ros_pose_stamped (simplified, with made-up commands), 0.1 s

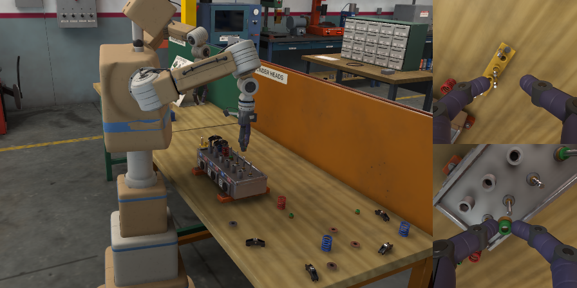R 384 -122 187, 0 -1 -100, 57 82 -1, 10, tips 0 -14 146, 0 13 146. L 327 377 230, 0 0 -100, 71 70 0, 30, tips 0 23 146, 0 -23 147. Base. Camera -91 -1448 750, 25 90 -37, 97 -26 3
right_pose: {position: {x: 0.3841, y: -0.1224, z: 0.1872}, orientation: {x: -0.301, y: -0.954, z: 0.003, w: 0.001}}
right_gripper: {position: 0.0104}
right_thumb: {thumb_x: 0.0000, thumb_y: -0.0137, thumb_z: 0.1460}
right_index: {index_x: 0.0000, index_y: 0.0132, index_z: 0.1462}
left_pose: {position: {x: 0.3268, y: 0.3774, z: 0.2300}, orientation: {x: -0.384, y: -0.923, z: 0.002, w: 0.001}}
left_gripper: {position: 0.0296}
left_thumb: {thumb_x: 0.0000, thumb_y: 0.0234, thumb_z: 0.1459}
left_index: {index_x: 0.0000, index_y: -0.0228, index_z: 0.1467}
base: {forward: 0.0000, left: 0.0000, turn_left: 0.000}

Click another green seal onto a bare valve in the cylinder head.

right_pose: {position: {x: 0.3793, y: -0.0797, z: 0.1771}, orientation: {x: -0.300, y: -0.954, z: 0.000, w: 0.002}}
right_gripper: {position: 0.0000}
right_thumb: {thumb_x: 0.0000, thumb_y: -0.0071, thumb_z: 0.1438}
right_index: {index_x: 0.0000, index_y: 0.0046, index_z: 0.1431}
left_pose: {position: {x: 0.3269, y: 0.3775, z: 0.2301}, orientation: {x: -0.384, y: -0.923, z: 0.002, w: 0.001}}
left_gripper: {position: 0.0300}
left_index: {index_x: 0.0000, index_y: -0.0230, index_z: 0.1468}
